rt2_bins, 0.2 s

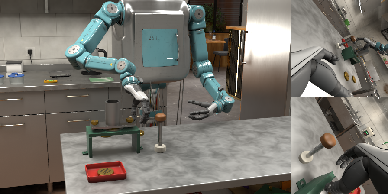R 522 -278 136, 11 -14 -98, 97 24 7, 53, tips 18 10 125, 21 78 126, 5 78 125. L 325 70 97, -37 -92 13, -87 39 31, 96, tips 15 12 123, 21 -106 124, 4 -106 125. Base. Camera 1804 -781 556, -90 37 -23, 38 92 1

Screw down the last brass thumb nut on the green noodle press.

0 138 118 128 128 128 128 142 128 130 128 128 128 128 128 128 128 128 128 128 128 128 128 0 128 128 128 128 128 128 128 128 128 128 128 128
